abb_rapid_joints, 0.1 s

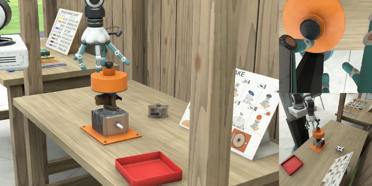R joints 13 7 135 0 39 120, 414 -79 1031, 0 0 -100, -68 -73 0, 81, tips 0 -50 146, 113 -37 129, 28 39 146, -28 39 146, -113 -37 129. Torso joints 762. Base. Camera 30 -1671 1395, 32 91 -28, 94 -33 0
MoveAbsJ [12.9,6.9,134.5,0.1,38.5,120.1], vmax, fine, tool0;
g_MoveTo 81.0;
Set_thumb [0.0,-50.0,146.3];
Set_index [113.2,-36.9,128.8];
Set_middle [28.0,38.8,146.4];
Set_ring [-27.9,38.6,146.3];
Set_little [-113.1,-36.9,128.9];
Set_torso [761.5];
Set_base [0.0,0.0,0.0];

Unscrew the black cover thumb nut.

MoveAbsJ [14.4,9.7,130.9,-0.2,39.2,119.4], vmax, fine, tool0;
g_MoveTo 79.1;
Set_thumb [0.0,-46.3,145.9];
Set_index [113.6,-37.1,128.6];
Set_middle [28.0,38.9,146.3];
Set_ring [-28.0,39.3,146.4];
Set_little [-113.6,-37.1,128.7];
Set_base [0.0,-0.3,0.0];
